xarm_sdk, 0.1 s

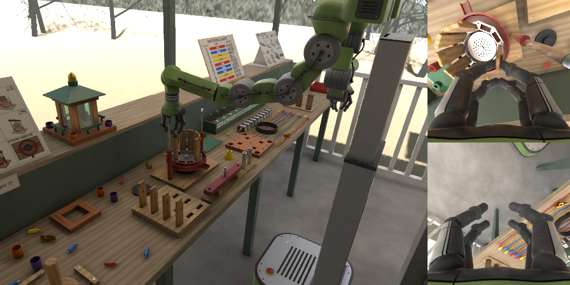R 112 -584 202, 0 0 -100, 72 69 0, 35, tips 18 -26 147, 18 26 147, -18 26 147, -18 -26 147. L 629 314 218, 0 -2 -100, 30 95 -2, 2, tips 18 7 147, 18 -11 147, -18 -5 146, -18 6 145. Base. Camera -179 1259 785, 48 -76 -44, -83 -55 5
right.set_servo_cartesian([112.1, -583.7, 201.8, 180.0, 0.0, 133.9])
right.set_gripper_position(239)
right.move_thumb(18.4, -25.8, 146.5)
right.move_index(18.4, 25.7, 146.8)
right.move_middle(-18.4, 25.7, 146.8)
right.move_ring(-18.4, -25.8, 146.7)
left.set_servo_cartesian([628.8, 314.5, 218.3, -178.8, 0.7, 162.3])
left.set_gripper_position(11)
left.move_thumb(18.3, 6.9, 146.8)
left.move_index(18.4, -10.8, 147.2)
left.move_middle(-18.4, -5.4, 145.6)
left.move_ring(-18.4, 5.9, 145.4)
base.move(0.0, 0.0, 0.0)

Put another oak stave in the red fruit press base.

right.set_servo_cartesian([112.4, -583.8, 201.6, 180.0, 0.1, 133.9])
right.set_gripper_position(241)
right.move_thumb(18.4, -26.4, 146.5)
right.move_index(18.4, 26.0, 146.9)
right.move_middle(-18.4, 26.0, 146.9)
right.move_ring(-18.4, -26.3, 146.9)
left.set_servo_cartesian([629.3, 314.5, 211.4, -178.8, 0.7, 162.2])
left.set_gripper_position(0)
left.move_thumb(18.4, -4.2, 141.8)
left.move_index(18.4, 6.0, 140.0)
left.move_middle(-18.4, 5.6, 140.2)
left.move_ring(-18.4, -5.1, 140.0)
base.move(0.0, -0.1, 0.0)
